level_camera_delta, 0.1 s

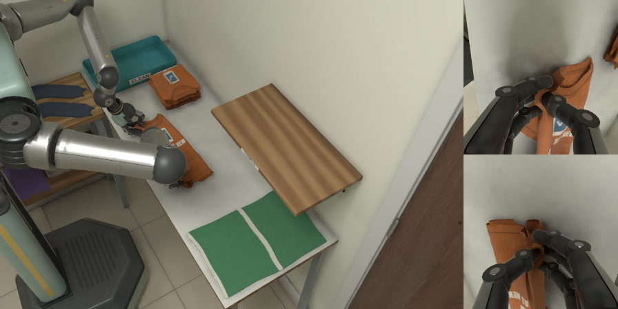R -181 1334 954, 35 91 21, -75 41 -52, 2, tips 0 -9 145, 23 -1 144, 0 11 147, -23 -3 145. L -359 1333 1202, 34 91 22, 74 -41 54, 3, tips 0 8 144, 23 6 144, 0 -12 147, -23 -2 146. Base. Camera 2130, 1 78 62, 100 -1 0

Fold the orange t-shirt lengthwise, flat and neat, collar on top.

R507491504498500500498t500512495i500499500m500491497r500496499 L507490504500500501497t500490495i500501500m500509497r500505498 B500500500
